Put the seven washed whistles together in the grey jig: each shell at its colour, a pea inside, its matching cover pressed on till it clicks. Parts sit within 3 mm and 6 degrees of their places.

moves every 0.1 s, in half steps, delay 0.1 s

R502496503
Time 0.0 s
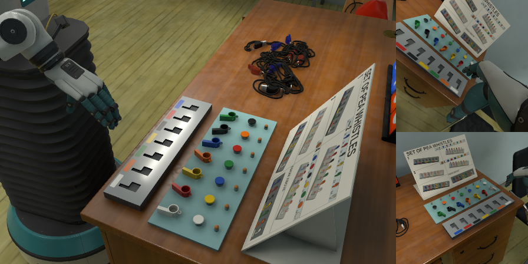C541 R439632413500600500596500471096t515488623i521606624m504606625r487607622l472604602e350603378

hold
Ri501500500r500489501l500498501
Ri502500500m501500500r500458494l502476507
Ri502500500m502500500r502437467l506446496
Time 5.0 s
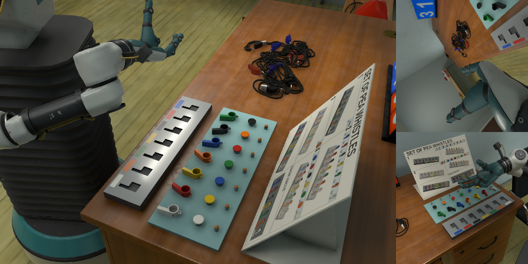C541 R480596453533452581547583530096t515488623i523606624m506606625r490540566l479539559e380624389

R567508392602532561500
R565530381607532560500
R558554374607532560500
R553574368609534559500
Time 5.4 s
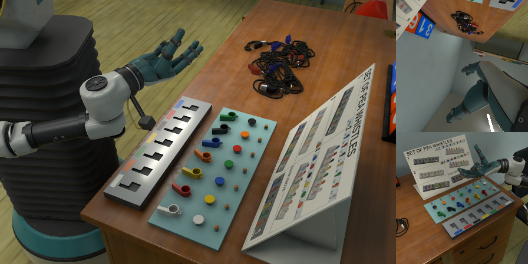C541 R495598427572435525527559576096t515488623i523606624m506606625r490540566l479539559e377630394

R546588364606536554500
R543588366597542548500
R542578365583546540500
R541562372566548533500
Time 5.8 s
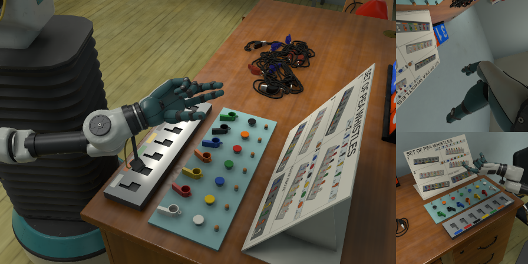C541 R505617397589469467537508593096t515488623i523606624m506606625r490540566l479539559e375636399

R537548384549546532500
R532540396538544533500
R526540406532538535500
R520542423531532537500
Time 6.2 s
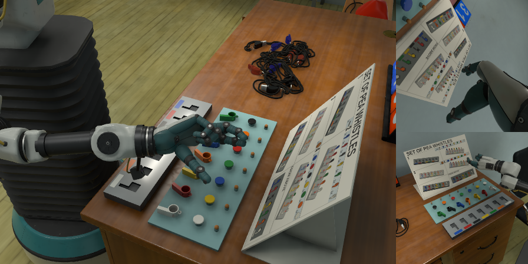C541 R511630372577506436564490576096t515488623i523606624m506606625r490540566l479539559e381637400

R512544437529528538500
R505544453530522540500
R498544469530514540500
R494542485533508541500
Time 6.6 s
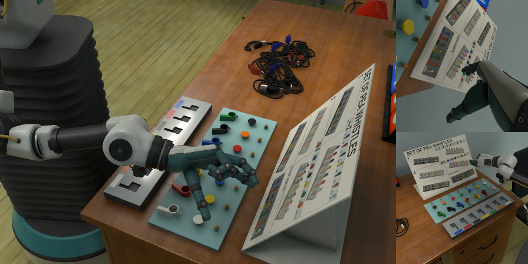C541 R513642359559540429578494562096t515488623i523606624m506606625r490540566l479539559e390635400

R491538501533504541500
R487532514532498539500
R485526525531494537500
R481518532530490536500
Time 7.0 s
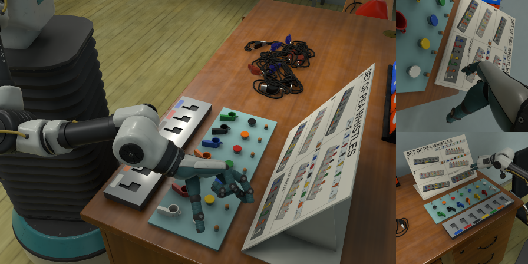C541 R511652360543568441580503560096t515488623i523606624m506606625r490540566l479539559e398631398

R480510537529486534500
R479502540528482532500
R476496542527480531500
R474490538525480527500
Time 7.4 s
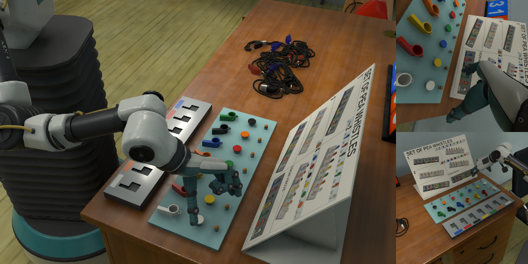C541 R506655368530587460572508569096t515488623i523606624m506606625r490540566l479539559e404627397

R470486532524480525500
R468480525521480525500
R467476519518480522500
R468476512516480519500
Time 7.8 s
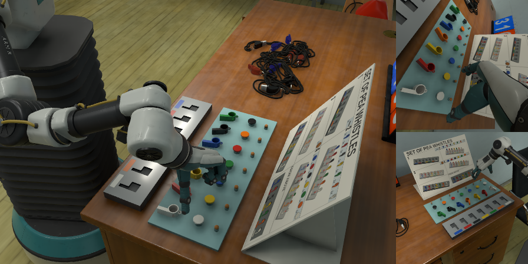C541 R500653375518596478560508580096t515488623i523606624m506606625r490540566l479539559e409623396

R467474507515482517500
R467474503515484517500
R469474502513484514500
R470474501512486512500
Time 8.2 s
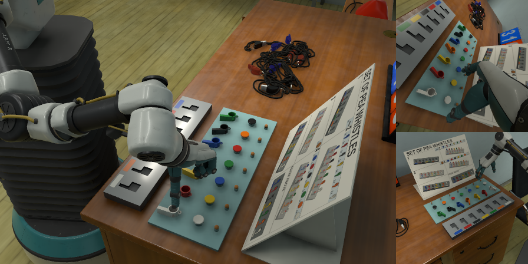C541 R494649376508599489548505587096t515488623i523606624m506606625r490540566l479539559e412618394

R472474500511488510500
R474476499509488508500
R478480499507490508500
R482482501506492506500
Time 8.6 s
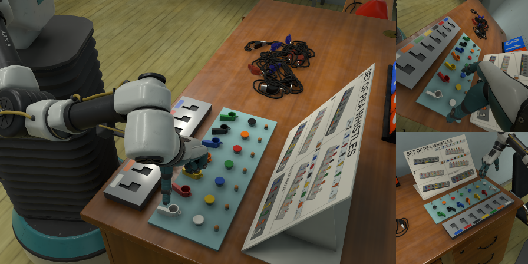C541 R488645376503600497540502592096t515488623i523606624m506606625r490540566l479539559e414614392

R485484502505494504500
R488488500504496502500
R491492501
R495494503501498502500
